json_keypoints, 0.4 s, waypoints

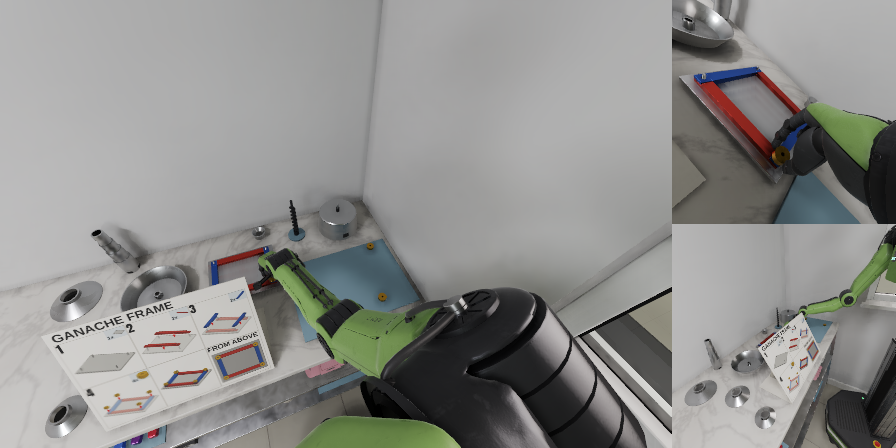R 618 -165 40, 0 0 -100, 100 -2 0, 2, tips 0 35 124, 30 59 125, 7 44 70, -10 41 63. Base. Head -38 48. Camera 112 -49 836, 53 -41 -74, -62 -79 0
{"arm": {"points": [618.1, -164.6, 159.7, 607.0, -164.4, 39.7, 628.9, -164.9, 39.7], "thumb": [0.3, 34.7, 123.8], "index": [30.1, 58.9, 125.3], "middle": [6.6, 44.2, 70.1], "ring": [-9.9, 40.9, 62.7]}, "base": [0.0, 0.0, 0.000], "head": [-0.663, 0.839]}

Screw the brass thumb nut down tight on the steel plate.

{"arm": {"points": [618.3, -164.8, 159.9, 608.0, -164.5, 39.9, 628.3, -165.0, 39.9], "thumb": [12.3, 41.9, 122.2], "index": [22.4, 51.1, 122.5], "middle": [6.6, 44.1, 69.7], "ring": [-9.9, 40.9, 62.3]}}
